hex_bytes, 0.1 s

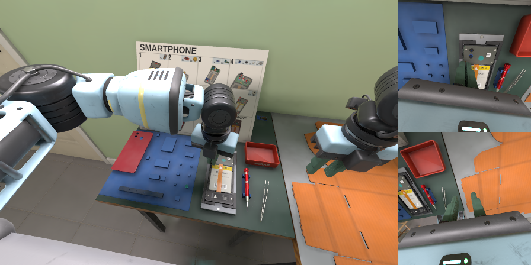R 284 329 174, 0 100 0, 99 0 -17, 30. L 40 411 250, 0 100 0, 94 0 -35, 3. Base. Head 9 49. Camera 446, 0 75 66, 100 0 0

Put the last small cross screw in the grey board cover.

800800800800800800BA6800800800800800892F55800800800800800
